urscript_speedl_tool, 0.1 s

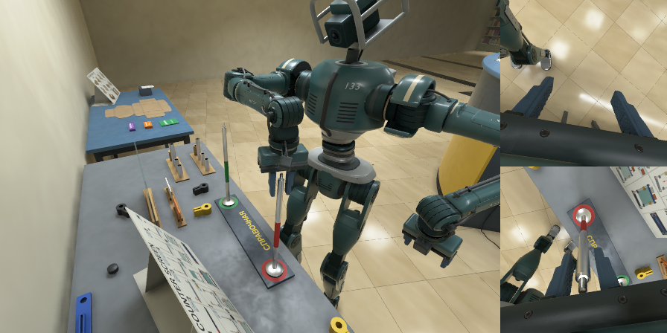R 77 390 522, 0 100 2, -99 1 -17, 30. L 476 554 464, 36 90 26, 58 0 -81, 82. Base. Camera 721, 0 52 85, 100 0 0

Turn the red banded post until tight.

speedl(in_tool([0.002, -0.003, 0.001, 0.03, 0.02, -0.01]), a=5) # right
rq_move(198) # right
speedl(in_tool([0.000, 0.000, 0.000, 0.00, 0.00, 0.00]), a=5) # left
rq_move(65) # left
set_base([0.000, 0.000, 0.00])
